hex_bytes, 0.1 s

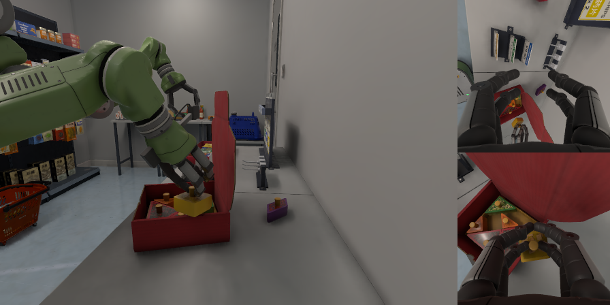R -64 176 486, 38 82 44, 76 0 -65, 0, tips 18 -6 146, 18 7 146, -18 13 146, -18 -14 146. L -147 55 940, 52 85 -10, 85 -50 17, 46, tips 18 31 146, 18 -31 146, -18 -31 146, -18 31 146. Base. Camera 1083, 0 23 97, 100 -1 0

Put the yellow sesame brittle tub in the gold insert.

8776FE842800800800FFF800800800800800800800800800800800800800800800800800800A34800800800800800800800800800800800800800800800
